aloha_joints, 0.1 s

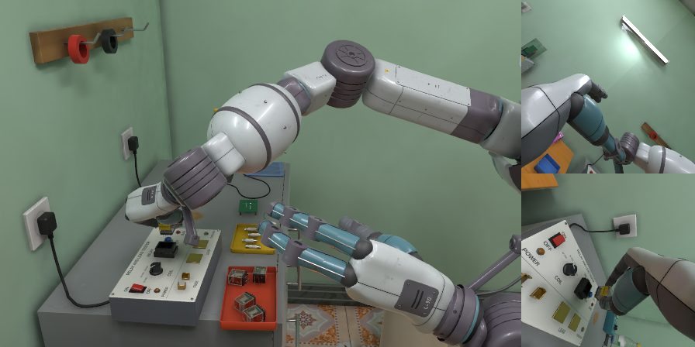R joints 146 6 -120 71 -117 89 -129, 935 -51 945, -2 -73 -69, 100 -4 1, 12, tips 22 34 153, 23 78 155, 9 56 78. L joints 43 28 22 143 40 -43 82, 629 298 1138, 66 -74 10, -66 -65 -39, 119, tips 21 13 152, 30 -130 154, 6 -130 154. Torso joints 278. Camera 657 798 1405, 7 -92 -37, -100 -8 -1
[0.758, 0.493, 0.380, 2.493, 0.695, -0.750, 1.423, 1.00, 0.021, 0.013, 0.152, 0.030, -0.130, 0.154, 0.006, -0.130, 0.154, 2.549, 0.111, -2.089, 1.248, -2.035, 1.561, -2.255, 0.10, 0.022, 0.034, 0.153, 0.023, 0.078, 0.155, 0.009, 0.056, 0.078, 0.278]

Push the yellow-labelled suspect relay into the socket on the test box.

[0.750, 0.491, 0.381, 2.493, 0.697, -0.743, 1.419, 1.00, 0.021, 0.013, 0.152, 0.030, -0.130, 0.154, 0.006, -0.130, 0.154, 2.513, 0.114, -2.065, 1.253, -2.093, 1.580, -2.266, 0.00, 0.023, 0.044, 0.151, 0.024, 0.067, 0.152, 0.009, 0.055, 0.078, 0.280]
